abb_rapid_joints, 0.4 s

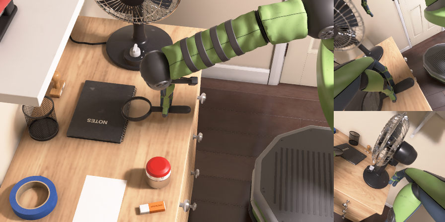R joints -54 17 -14 108 -48 48 66, 520 21 209, 0 0 -100, 100 0 0, 118, tips 15 -28 141, 23 110 144, 6 110 144. L joints 9 29 -10 82 20 70 -109, 621 376 69, -1 7 -100, -11 99 7, 15, tips 14 -26 147, 23 -56 144, 7 -57 144. Torso joints 463. Camera 468 1358 1168, 10 -66 -75, -99 -16 1
T_ROB_R: MoveAbsJ [-54.4,16.9,-13.7,108.2,-47.9,47.8,66.0], vmax, fine, tool0;
T_ROB_R: g_MoveTo 118.1;
T_ROB_R: Set_thumb [15.1,-27.7,140.8];
T_ROB_R: Set_index [23.2,110.2,143.8];
T_ROB_R: Set_middle [6.2,110.4,143.8];
T_ROB_L: MoveAbsJ [9.1,29.5,-10.4,82.5,19.6,70.3,-109.2], vmax, fine, tool0;
T_ROB_L: g_MoveTo 15.4;
T_ROB_L: Set_thumb [13.8,-26.2,146.7];
T_ROB_L: Set_index [23.3,-56.5,143.6];
T_ROB_L: Set_middle [6.6,-56.8,144.2];
Set_torso [462.7];

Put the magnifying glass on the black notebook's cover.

T_ROB_L: MoveAbsJ [4.7,30.8,-14.5,80.7,24.7,60.3,-93.7], vmax, fine, tool0;
T_ROB_L: g_MoveTo 0.8;
T_ROB_L: Set_thumb [19.9,-56.2,143.7];
T_ROB_L: Set_index [20.2,-38.6,135.7];
T_ROB_L: Set_middle [5.9,-45.9,139.1];
